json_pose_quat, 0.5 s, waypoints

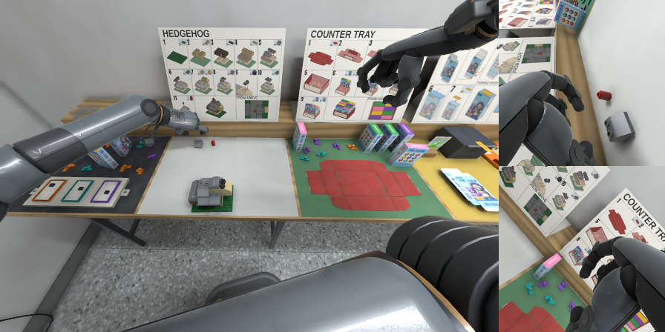R 399 -379 304, -1 -1 -100, 100 1 -1, 23, tips 17 19 108, 26 74 109, 6 44 74, -13 40 66. L 687 64 63, 48 -13 -87, 9 99 -10, 25, tips 17 -18 108, 27 -75 110, 6 -44 75, -13 -40 66. Head -14 51. Camera 125 -19 493, 61 -15 -77, -24 -97 0
{"right": {"position": [0.399, -0.379, 0.304], "rotation": [0.000, -0.704, -0.711, 0.004], "gripper": 0.023, "thumb": [0.017, 0.019, 0.108], "index": [0.026, 0.074, 0.109], "middle": [0.006, 0.044, 0.074], "ring": [-0.013, 0.040, 0.066]}, "left": {"position": [0.687, 0.064, 0.063], "rotation": [0.250, 0.032, 0.966, -0.059], "gripper": 0.025, "thumb": [0.017, -0.018, 0.108], "index": [0.027, -0.075, 0.110], "middle": [0.006, -0.044, 0.075], "ring": [-0.013, -0.040, 0.066]}, "head": [-0.246, 0.884]}

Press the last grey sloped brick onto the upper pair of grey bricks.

{"right": {"position": [0.399, -0.378, 0.304], "gripper": 0.024, "thumb": [0.018, 0.019, 0.108], "middle": [0.006, 0.043, 0.074], "ring": [-0.013, 0.041, 0.066]}, "left": {"position": [0.687, 0.063, 0.049], "rotation": [0.254, 0.033, 0.965, -0.059], "index": [0.027, -0.075, 0.109], "middle": [0.006, -0.044, 0.073]}}
